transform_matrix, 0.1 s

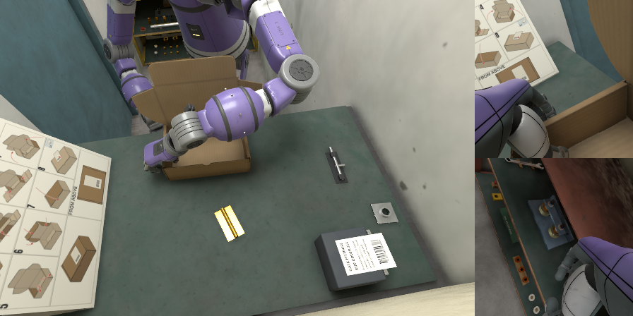R 310 -101 575, 0 -33 -94, 50 82 -28, 16, tips 17 25 106, 17 69 108, 6 44 74, -10 40 66. L 496 90 908, -16 -8 -98, -45 89 0, 33, tips 15 -22 125, 21 -71 125, 3 -71 126, -13 -72 121. Base. Camera 791 442 1557, -49 -20 -85, -34 94 -3
right matrix: -0.867 0.498 0.004 0.310 0.469 0.820 -0.330 -0.101 -0.167 -0.284 -0.944 0.575; gripper: 0.016; thumb: 0.017 0.025 0.106; index: 0.017 0.069 0.108; middle: 0.006 0.044 0.074; ring: -0.010 0.040 0.066
left matrix: -0.881 -0.447 -0.156 0.496 -0.441 0.894 -0.075 0.090 0.173 0.002 -0.985 0.908; gripper: 0.033; thumb: 0.015 -0.022 0.125; index: 0.021 -0.071 0.125; middle: 0.003 -0.071 0.126; ring: -0.013 -0.072 0.121
base: 0.000 0.000 0.000

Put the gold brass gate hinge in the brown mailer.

right matrix: -0.867 0.498 0.005 0.310 0.469 0.819 -0.330 -0.101 -0.168 -0.284 -0.944 0.575; thumb: 0.017 0.026 0.106; index: 0.016 0.069 0.108
left matrix: -0.881 -0.447 -0.156 0.496 -0.441 0.894 -0.075 0.090 0.173 0.002 -0.985 0.912; index: 0.022 -0.072 0.125
